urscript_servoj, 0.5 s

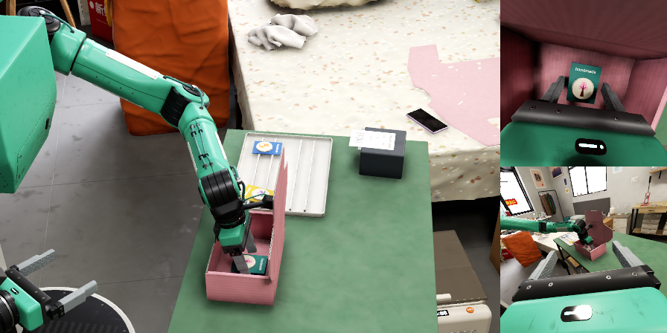R joints -10 32 58 121 -59 89 -44, 370 -454 296, 58 81 -7, 81 -58 1, 110. L joints 64 1 -76 76 46 -89 -112, 634 -104 28, 27 0 -96, -2 -100 0, 73. Torso joints 602. Base. Camera 843 -1443 1290, -12 80 -59, 99 13 -2
servoj([-0.1732, 0.5559, 1.0089, 2.1082, -1.0222, 1.5574, -0.7631]) # right
rq_move(0) # right
servoj([1.1114, 0.0222, -1.3351, 1.3199, 0.8065, -1.5535, -1.9509]) # left
rq_move(85) # left
set_torso([0.602])
set_base([0.000, 0.000, 0.0000])

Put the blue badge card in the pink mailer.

servoj([1.1467, 0.0312, -1.3130, 1.3641, 0.8290, -1.6074, -1.9409]) # left
rq_move(79) # left
set_base([0.000, 0.000, -0.0003])
